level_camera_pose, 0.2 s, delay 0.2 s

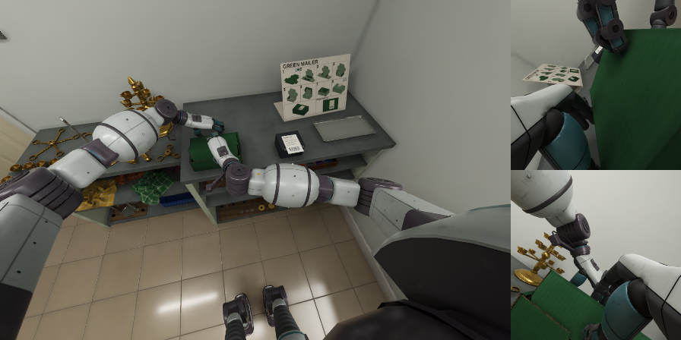R -172 570 490, -27 74 61, -31 -67 68, 40, tips 21 28 153, 30 89 155, 6 88 155. L -228 635 649, 11 94 32, -96 18 -20, 80, tips 21 -8 153, 29 -108 155, 6 -108 155. Base. Camera 693, 0 83 56, 100 0 0
R457642372473574561469433568040t500500500i500500500m500500500 L443659412511594532404518480080t500500500i500500500m500500500 B500500500

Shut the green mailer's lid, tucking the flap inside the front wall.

R459649369477583550465445576038i499497499 Lt501500500i500501500m500501500
